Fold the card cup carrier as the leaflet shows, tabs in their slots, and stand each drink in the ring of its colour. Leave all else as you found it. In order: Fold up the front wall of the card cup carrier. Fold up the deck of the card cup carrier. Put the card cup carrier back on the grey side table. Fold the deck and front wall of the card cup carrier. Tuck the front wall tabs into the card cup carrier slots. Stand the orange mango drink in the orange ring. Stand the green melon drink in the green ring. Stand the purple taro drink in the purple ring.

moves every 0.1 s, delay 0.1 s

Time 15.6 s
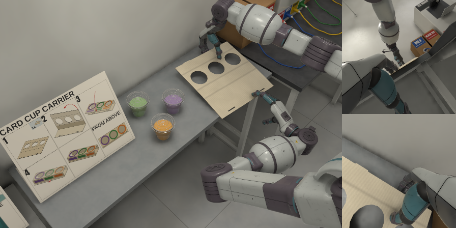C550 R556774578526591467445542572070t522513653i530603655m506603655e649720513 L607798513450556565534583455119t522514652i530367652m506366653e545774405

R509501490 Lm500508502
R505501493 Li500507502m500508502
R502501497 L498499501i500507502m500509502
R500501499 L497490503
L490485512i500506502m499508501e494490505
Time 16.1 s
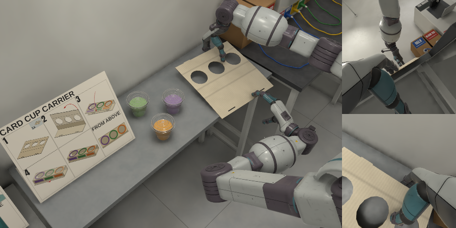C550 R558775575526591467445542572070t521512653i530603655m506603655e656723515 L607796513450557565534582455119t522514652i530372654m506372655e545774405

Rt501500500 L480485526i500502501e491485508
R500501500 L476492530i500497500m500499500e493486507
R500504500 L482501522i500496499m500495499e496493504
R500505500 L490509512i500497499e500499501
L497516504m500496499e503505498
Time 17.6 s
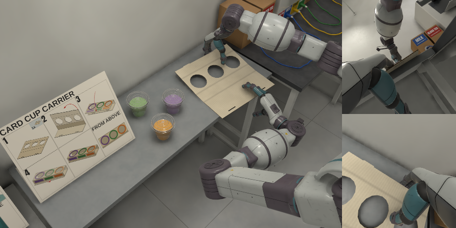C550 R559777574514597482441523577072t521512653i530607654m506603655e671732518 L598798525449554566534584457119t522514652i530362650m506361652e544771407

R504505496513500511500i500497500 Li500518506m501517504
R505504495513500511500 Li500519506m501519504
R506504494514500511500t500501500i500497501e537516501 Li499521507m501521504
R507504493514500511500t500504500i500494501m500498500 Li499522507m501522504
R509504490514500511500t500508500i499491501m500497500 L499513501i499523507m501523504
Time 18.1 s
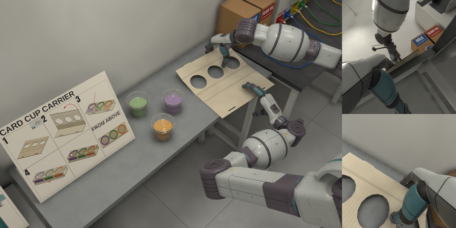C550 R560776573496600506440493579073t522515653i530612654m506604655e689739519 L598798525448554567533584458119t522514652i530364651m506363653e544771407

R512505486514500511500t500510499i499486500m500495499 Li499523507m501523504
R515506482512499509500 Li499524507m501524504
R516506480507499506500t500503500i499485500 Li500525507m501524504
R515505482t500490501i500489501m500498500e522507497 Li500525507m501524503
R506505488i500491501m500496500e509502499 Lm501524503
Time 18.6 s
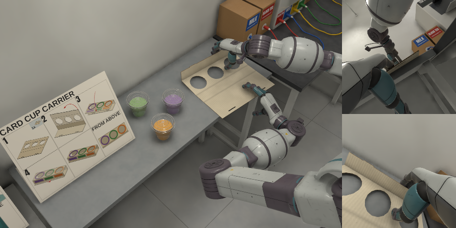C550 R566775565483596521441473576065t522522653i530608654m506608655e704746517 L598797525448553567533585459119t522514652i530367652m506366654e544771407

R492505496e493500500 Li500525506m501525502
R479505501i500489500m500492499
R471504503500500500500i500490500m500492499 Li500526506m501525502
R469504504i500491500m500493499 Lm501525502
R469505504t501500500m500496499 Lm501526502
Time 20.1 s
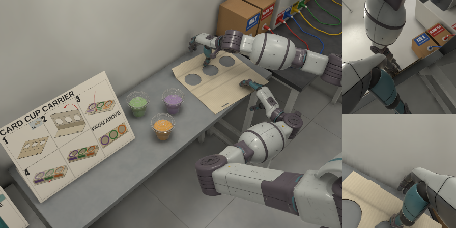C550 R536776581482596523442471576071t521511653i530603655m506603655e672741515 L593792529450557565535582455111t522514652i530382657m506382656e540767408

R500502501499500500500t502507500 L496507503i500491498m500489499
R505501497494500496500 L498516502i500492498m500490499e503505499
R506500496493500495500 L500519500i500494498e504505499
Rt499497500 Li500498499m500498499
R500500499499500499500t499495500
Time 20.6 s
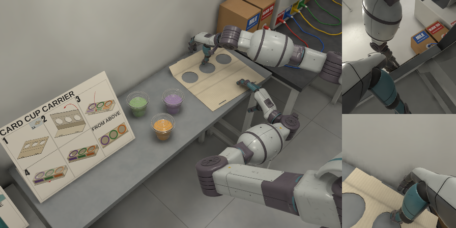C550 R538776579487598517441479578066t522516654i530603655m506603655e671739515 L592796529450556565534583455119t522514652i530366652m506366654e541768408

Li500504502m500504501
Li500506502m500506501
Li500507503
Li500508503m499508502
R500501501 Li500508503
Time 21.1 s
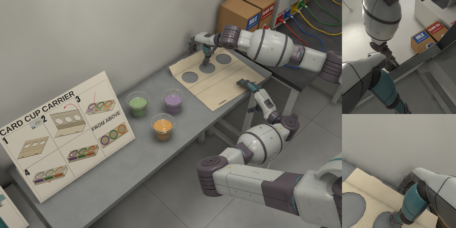C550 R538776579487598517441479578069t521513654i530603655m506603655e670739515 L593796530450556565534583455119t521514652i530367652m506366654e541768408

Li500509503m499509502
Lm500509502
Li500509503
Lm500509502
Li501509503
R501501501 L500507500i501510503m500510501
R510501502496500497500 L500512500m500510501
R520501503493500494500 L500517500i500510503
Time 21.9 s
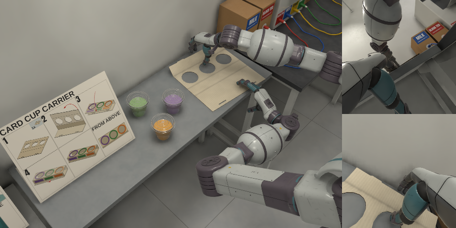C550 R540776579489598515440482578069t521513654i530603655m506603655e671739516 L592796530449556566534583456119t522514652i530367652m506367654e542768408

R526500504492500494500 L500517500i500512504m500512502
R527501503493500495500 Li500515505m500515503
R526499500 Li500518505m500518503
R522496495501500501500 Li500519506m500519503
R519493491506501505500e535507504 Li500520506m500520503
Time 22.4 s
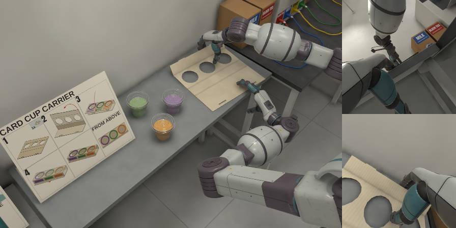C550 R552775579495600507440492579071t521513654i531606655m506604655e681738518 L592798530449554567533584457119t521514652i530364651m506363653e542769408

R516490487509501507500i499496500e537508503 Li500521506m500521503
R512485488507500505500i499495500m500498499 Li500522506m500522503
R508481491i499494500m500496499 Li500523506m500523503
R506480492499500499500i499493500m500494499 Li500524506m500524503
R507481491497500498500i499492500m500494499 L499514500m500524503
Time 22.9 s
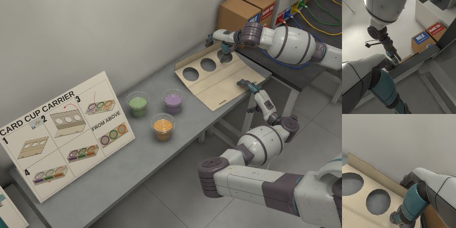C550 R558766573487598517441478578073t521513654i530607655m506607655e693739520 L592797530449554567533584458119t521514652i530366652m506365653e542769408

R509482489497500498500 Li500522506m500524503
R511483487498500498500i499491500m500493499 Li500521505m500524503
R512486485497501498500m500493499e510491503 Lm500525503
R513489484497501498500i500491499m500493499 Lm500526503
R514492483497500498500i500491499m500493499
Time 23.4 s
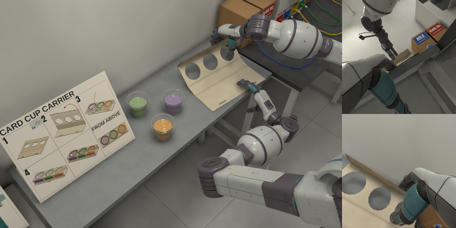C550 R564755565489598514441483579071t521513653i530604655m506604654e697734522 L592797530448553567533585458119t522514652i530368652m506367654e542769408

R515495482497500497500m500493500 Lm500526503
R515498482497500497500
R515500482497500498500m500495500 Lm500527503
R514503483497500498500 Li500521505
R512505485497501497500i500497501e509498501 Lm499528502
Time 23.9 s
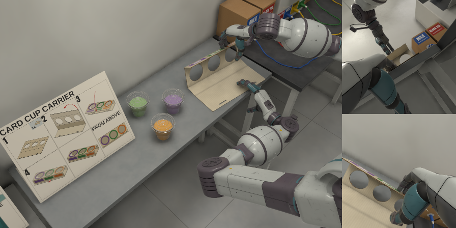C550 R572751556491599511440486579067t521513654i530599654m506602654e704734522 L592797530448553567533585458119t522514652i530368652m506367654e542769408

R507506492497501498500i500499501m500497500
Ri500500501 Lm500528502
R500505502498500499500i500501500m499498500 Lm500529502
R499505502i500502500
Ri500503500m499498500
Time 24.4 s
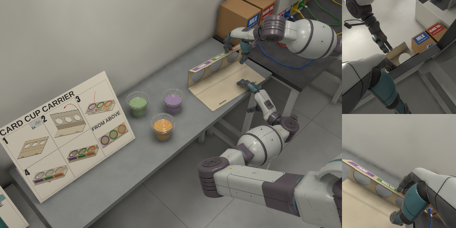C550 R575752552493599510440488579067t521513654i530599655m506602654e705734522 L592797530448553567533585458119t522514652i530368652m506368654e542769408

Ri500503500m500498500 Lm500530502
Rm500498500
Ri500502500m500498500
Rm500498500 Lm500531501
hold
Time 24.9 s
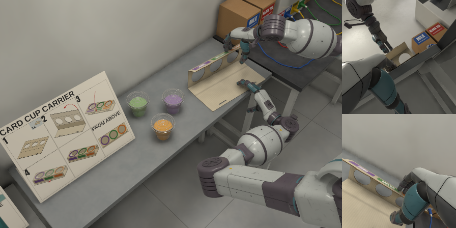C550 R575751552493599510440488579070t521513654i530603655m506603654e705734522 L592797530448553567533585458119t522514652i530368653m506368654e542769408

Li499520505
hold
R491505509498500498500
R481504518496501497500 Li500519505m500531501
R471506527494501496500
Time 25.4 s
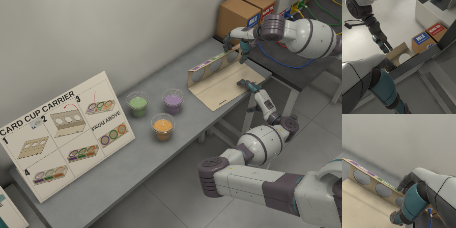C550 R573752554494599509440490579070t521513654i530603655m506604654e701733522 L592796530448553567533585458119t522514652i530369653m506369654e542769408

R464508532492501495500
R461511533489500493500e444484498 Lm500532501
R460513533488500491500e437479495
R464517527488500490500
R470522518487500490500m500501500
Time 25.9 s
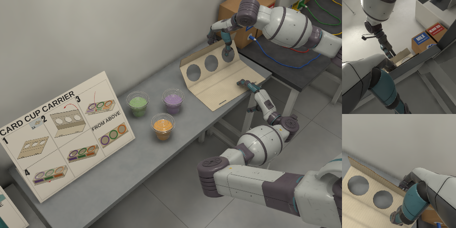C550 R556755569507599490441512580069t521513654i530604655m506601654e671724520 L592796530448553567533585458119t522514652i530369653m505369654e542769408

R477525507487500490500m500502500
R483527496487500490500
R493522485489500491500 Lm500533500
R503512478492500493500
R512501476494500495500
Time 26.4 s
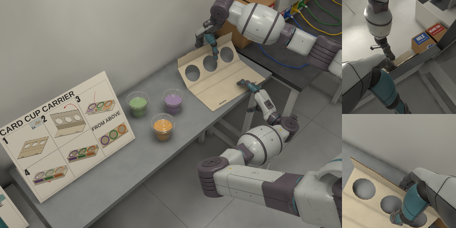C550 R549766564525591466446542573070t521513654i530604655m506603654e651721514 L592796530448553567532585458119t522514652i530369653m506369654e542769408

R516493477495500496500
R517488479495500496500e516500507
R516486480493500495500i500499500e510497505 Lm501533500
R516487480493500495500e508497505
R516490478493500495500i500498500
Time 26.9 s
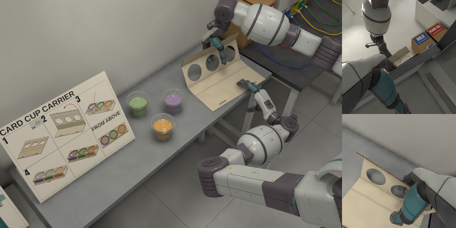C550 R558760552531586459449552569070t521513654i530605655m506603654e659722517 L592796530448553567532585458119t522514652i530369653m506369654e542769408

R517489478 Lm501533501
R518487478i500497500e520500508
R518489476501500501500e531496511
R519492475505500504500i500495500e537500511 Lm500533501
R520497474508500507500e541509508
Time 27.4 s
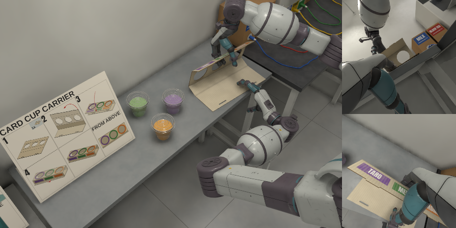C550 R567754539532585457450553568071t521513654i529606655m506603654e673723521 L592796530448553567533585458119t522514652i530369653m506369654e542769408

R521501474510500509500i501494500e543514506
R520506474512500510500
R519511475513499510500i501494500
R518514476513499511500i500494500
R518517477513500511500 Li501518504
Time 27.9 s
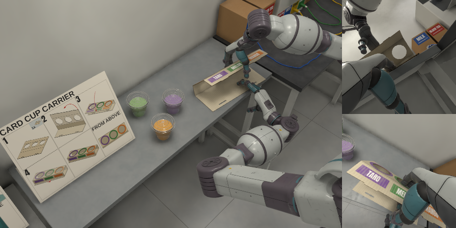C550 R578757526517596478443528577071t521513654i530605654m506603654e696732523 L592796530448553567533585458119t522514652i530369653m506369654e542769408

R516519479512500509500i500493500
R513519482510499508500
R503508495504499504500
R491493511496499498500e489490503 Li500519505
R479482527491500493500i500494500
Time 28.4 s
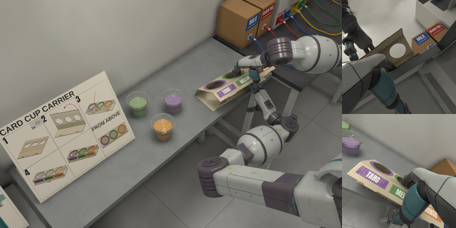C550 R582762520506599492441510580069t521513654i530602654m506603654e704736521 L592796530448553567533585458119t522514652i530370653m506370654e542769408

R471478537488500490500 Li500518504
R468482542486499489500
R467488544486499490500i500500501
R467495545489500493500i500501501
R469498544493500495500i500502500e456478496 Li500519505
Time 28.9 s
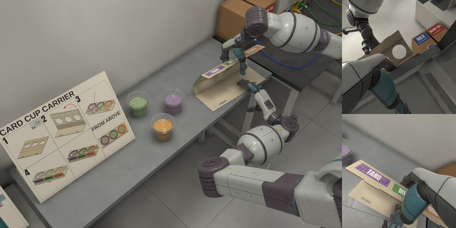C550 R569753536522593470444537574068t521513654i530599655m506603654e679725522 L592796530448553567532585458119t522514652i530370653m506370654e542769408

R479488537496500497500i500503500
R493471530498500498500i500503500 Li500518505
R502469532496500496500i500503500 Li500518504
R504478541493500494500
R500493542491500493500
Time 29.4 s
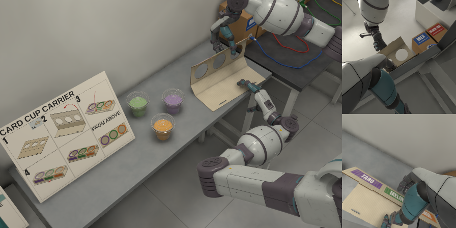C550 R564741554529587461448549570069t521513654i530603655m506603654e663710520 L592796530448553567532585458119t522514652i530370653m506370654e542769408

R498503537492500493500
R498506523 Lm501532501
R499504510499500498500
hold
hold
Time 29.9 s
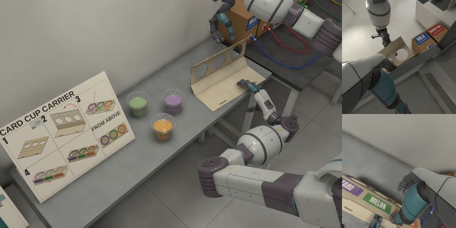C550 R564740565535580452452559564070t521513654i530603655m506603654e652703516 L592796530448553567532585458119t522514652i530370653m506370654e542769408

hold
hold
R499503503
R498504504
R498505504 Lm500531501
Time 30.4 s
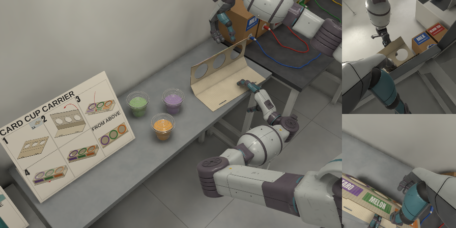C550 R564740566535581453452559565070t521513654i530603655m506603654e652703516 L592796530448553567533585458119t522514652i530370653m506370654e542769408

R498504504
hold
hold
R499503502
R499503502500500500500
Li499518504
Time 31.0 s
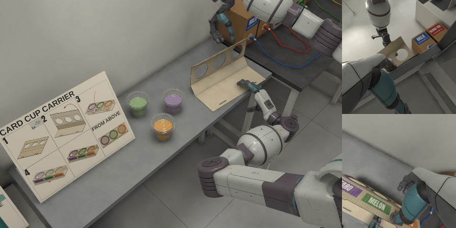C550 R564741566535581453452559565070t521513654i530603655m506603654e652703516 L592796530448553567533585458119t522514652i530370653m506370654e542769408

hold
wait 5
R496513507t500499500i500501500m500501500
R493525512t500496500i500504500m500505500
R490535516t500494500i500506500m500506500
R489537517
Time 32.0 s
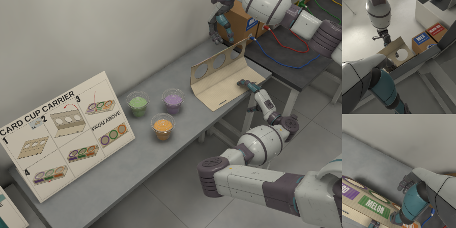C550 R563747569535581453452559565074t521511654i530606655m506606654e646705513 L592796530448553567533585458119t522514652i530370653m506370654e542769408

R494535511
R500529502501500501500 Li500519505
R507518495503500502500e536523516 Lm500530501
R511509489505500504500t501507500 Li500518504
R514502485507500505500t501510500
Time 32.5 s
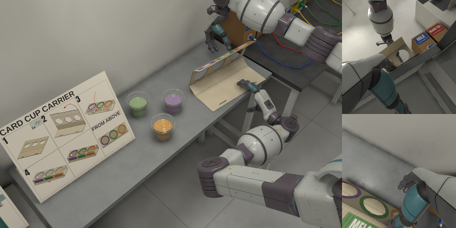C550 R563758569534583455451556567089t521500653i530609655m506609654e652711516 L592796530448553567532585458119t522514652i530370653m506370654e542769408

R517502480508500507500t501511500
R519503477509500508500t501511501
R520507476509501509500t501510501 Li500519505
R519510477509500508500t500510501
R516512480508500507500t501510501e545517504 Li500518504
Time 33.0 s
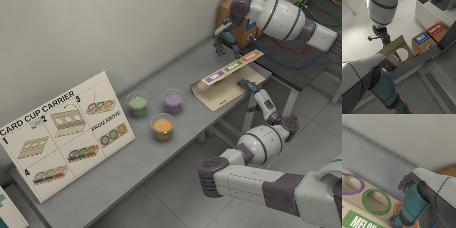C550 R571758558524592469446539574084t522505653i530609655m506609654e681724523 L592796530448553567533585458119t522514652i530370653m506370654e542769408

R513513483507500506500t500507500 Li500518504
R511513486506500506500t500503500
R508512489505500505500t500501500
R504509495t500499500
Rt500497500
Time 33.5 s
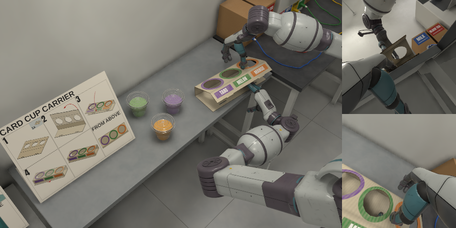C550 R577763550515597481442524578075t522513653i530609655m506609654e695730523 L592796530448553567533585458119t522514652i530370653m506370654e542769408

Rt500496500
R500504501t500496500
Rt500496500
Rt500495500
Lm501530501
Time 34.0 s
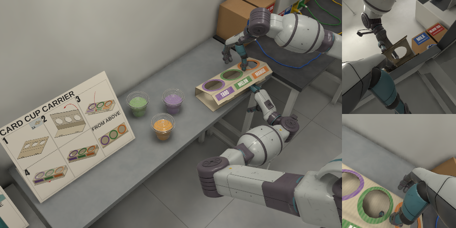C550 R577763550515597480442524578079t522510653i530609655m506609654e695730523 L592796530448553567532585458119t522514652i530370653m506370654e542769408

Rt499495499
hold
hold
hold
L500514500
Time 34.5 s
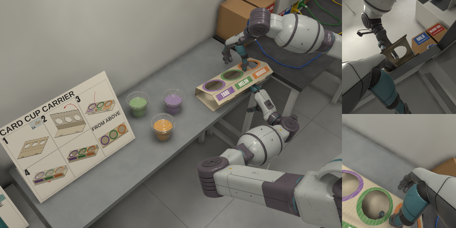C550 R577764550515597480442524578082t521507653i530609655m506609654e695730523 L592796530448553567533585458119t522514652i530370653m506370654e542769408

L500509500
R499503502501500501500t500497500 L500503500e497497500
L500499499i500517504m500527500e496496501
R500502501t500499501 L504500494i500513503e498499499
R501501500501500501500 L510502487i499510502m500519499e501503496
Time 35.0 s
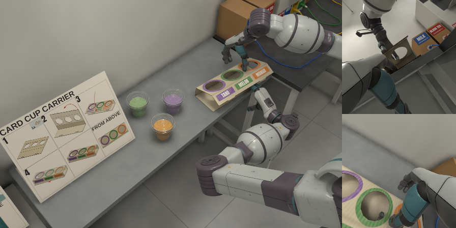C550 R577764551514597481442523578085t522504653i530609655m506609654e696730523 L592794530449555566534583456114t522514652i530379656m506380656e540767408

R501501499502500501500t500502501 L515503480m500515500e503506495
R501502499503500502500t500504500 L520504474m500511500e504509494
R501503499504500503500t500504500 L526505466499500499500i500506501m500508500e505513492
R502502498506500504500t500504500 L532503459i500505501m500505500
R503502498507500505500t500503500 L533496460i500504501m500503500e514528481
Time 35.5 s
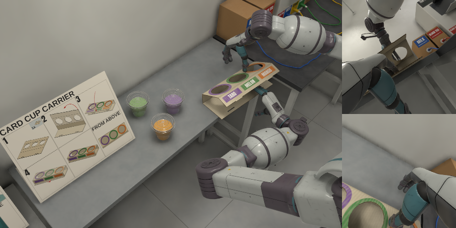C550 R577764550511598486441518579083t521505653i530609655m506609654e699732523 L602793517450556566534583455111t522514652i530381656m506382656e542772405

R503501497506500505500 L529486466499500499500i500498500m500495500e520536473
R502501497505500504500t500501500 L520478478i500488497m500486499e519531476
R502501497504500504500t500499500 L511478490i500486497m500486499e514521485
Rt500499500 L504486498501500501500i500489497m500487498e508510493
R500502500501500501500 L501496500m500493499
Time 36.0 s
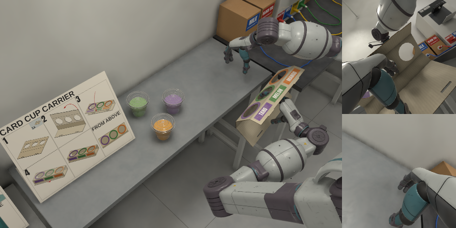C550 R578764549503600495441505580081t522507653i530609655m506609654e705734522 L613784504451558565535581454119t522514652i530372654m506372655e550785395

hold
Lm500500501
Lm500501500
hold
R501500500
